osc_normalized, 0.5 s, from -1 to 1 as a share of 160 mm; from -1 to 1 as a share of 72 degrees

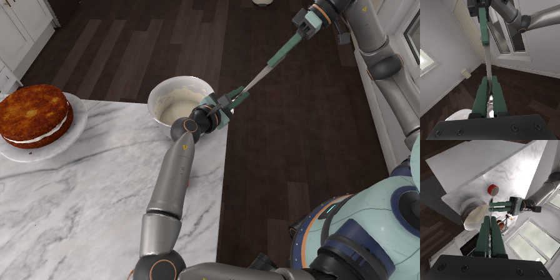R 485 -75 324, 18 74 -65, -34 67 66, 3. L 500 13 256, 19 -95 -25, -92 -8 -38, 8. Camera 153 387 791, 44 -33 -84, -63 -78 -3

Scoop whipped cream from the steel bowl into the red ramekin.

[0.000, 0.000, 0.000, 0.000, 0.000, 0.000, 1.00, -0.002, -0.002, -0.005, -0.002, -0.004, 0.002, -0.01]
